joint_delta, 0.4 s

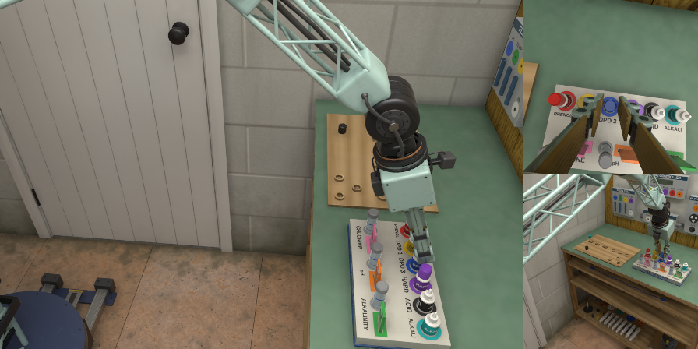R joints -1 64 67 0 28 0, 1135 13 93, 35 0 -94, 1 -100 0, 30. Torso joints 221. Camera 887 -667 821, -9 76 -64, 99 11 0

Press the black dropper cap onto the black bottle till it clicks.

R499489500499511501499
